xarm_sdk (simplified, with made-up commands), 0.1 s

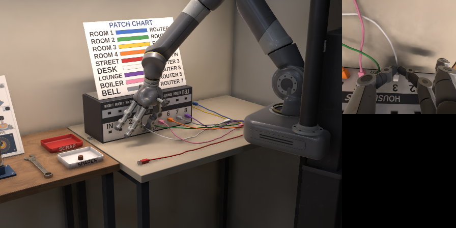R 590 160 52, 20 -1 -98, 20 98 4, 0, tips 0 -17 175, 30 104 173, 0 6 177, -30 108 170. Base. Camera -508 1373 604, 60 -75 -29, -78 -62 0
arm.set_servo_cartesian([589.5, 159.9, 52.2, 177.9, 11.5, 167.8])
arm.set_gripper_position(0)
arm.move_thumb(0.0, -16.8, 175.2)
arm.move_index(30.3, 104.2, 172.7)
arm.move_middle(0.0, 5.6, 177.1)
arm.move_ring(-30.3, 108.3, 170.1)
base.move(0.0, 0.0, 0.0)

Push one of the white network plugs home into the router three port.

arm.set_servo_cartesian([601.9, 156.9, 52.1, 177.8, 11.8, 167.8])
arm.move_thumb(0.0, 15.2, 157.2)
arm.move_index(30.3, 108.2, 170.4)
arm.move_middle(0.0, -39.4, 143.1)
arm.move_ring(-30.3, 108.0, 169.9)
